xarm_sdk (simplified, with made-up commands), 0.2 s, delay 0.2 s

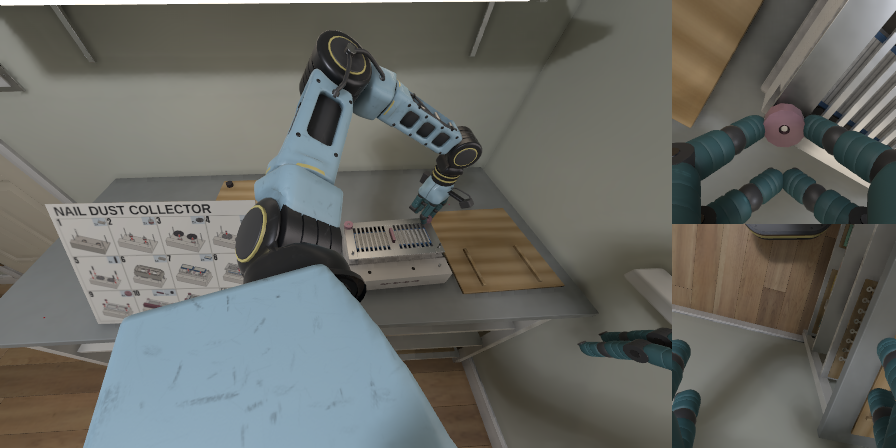R 411 -21 275, 0 0 -100, 0 100 0, 112, tips 19 -66 131, 19 66 131, -19 66 131, -19 -66 131. L 458 433 102, -3 8 -100, -93 -36 0, 20, tips 19 18 130, 19 -18 130, -19 -7 127, -19 6 127. Base. Head 72 49. Camera 78 76 577, 20 63 -75, 95 -30 0
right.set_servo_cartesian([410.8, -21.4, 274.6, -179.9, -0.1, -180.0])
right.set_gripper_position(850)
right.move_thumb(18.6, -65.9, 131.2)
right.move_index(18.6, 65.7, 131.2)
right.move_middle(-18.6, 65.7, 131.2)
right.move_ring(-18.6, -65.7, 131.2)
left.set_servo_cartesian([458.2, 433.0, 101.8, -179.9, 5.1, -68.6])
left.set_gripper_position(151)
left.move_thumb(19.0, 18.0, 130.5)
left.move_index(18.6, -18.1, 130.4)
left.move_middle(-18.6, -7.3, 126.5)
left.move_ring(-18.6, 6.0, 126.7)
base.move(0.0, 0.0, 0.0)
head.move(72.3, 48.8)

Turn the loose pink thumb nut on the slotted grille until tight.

right.set_servo_cartesian([410.6, -21.6, 274.6, -179.9, -0.1, -180.0])
left.set_servo_cartesian([476.8, 430.0, 101.6, -180.1, 4.9, -131.6])
left.set_gripper_position(40)
left.move_thumb(18.8, 7.9, 127.2)
left.move_index(18.6, -2.9, 124.7)
left.move_middle(-18.6, -4.0, 124.9)
left.move_ring(-18.6, 2.5, 125.0)
